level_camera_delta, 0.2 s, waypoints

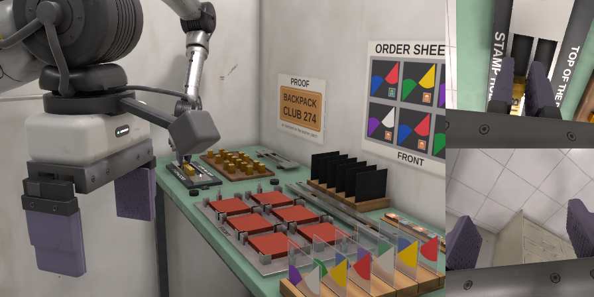R -105 156 338, 0 100 0, -35 0 -94, 94. L -137 389 1375, -13 94 32, 92 0 39, 16. Base. Camera 1326, 0 25 97, 100 2 0

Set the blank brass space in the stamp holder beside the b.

L500501500500500500484 B500500500
